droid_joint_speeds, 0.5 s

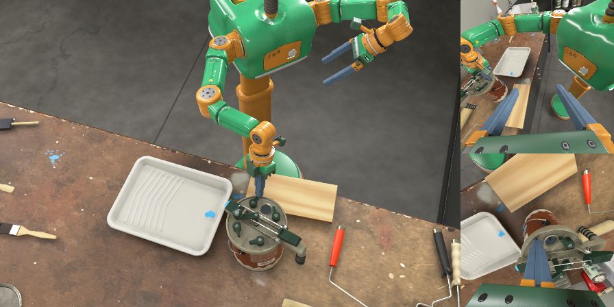R joints 97 39 -88 66 -102 92 -79, 485 -263 232, 22 -18 -96, 95 28 16, 0. L joints 117 38 -86 74 -28 96 -67, 311 51 422, -30 -68 -67, -87 48 -9, 80. Torso joints 935. Camera 1051 -521 1492, -49 16 -85, 42 90 -7

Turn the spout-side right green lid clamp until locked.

[-0.03, -0.20, 0.01, -0.38, -0.02, 0.02, 0.50, 1.00, 0.00, -0.02, 0.00, -0.02, 0.00, 0.00, 0.00, 0.00, 0.000]
